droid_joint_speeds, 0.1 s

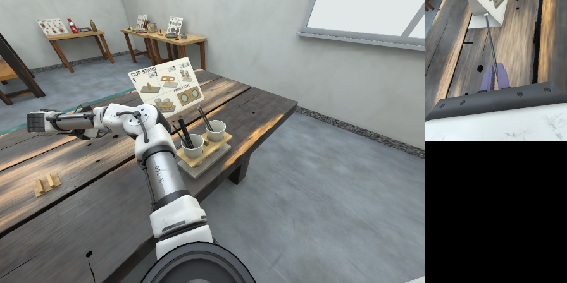R joints -7 104 -105 68 61 -92 -68, 876 324 132, 66 -35 -67, -56 -82 -12, 9. Torso joints 546. Base. Camera 251 -18 563, 71 -15 -69, -21 -98 0

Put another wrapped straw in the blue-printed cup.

[0.76, 0.36, 0.29, 0.96, 0.07, -0.05, 0.49, 1.00, -0.001, 0.000, 0.000, 0.00]
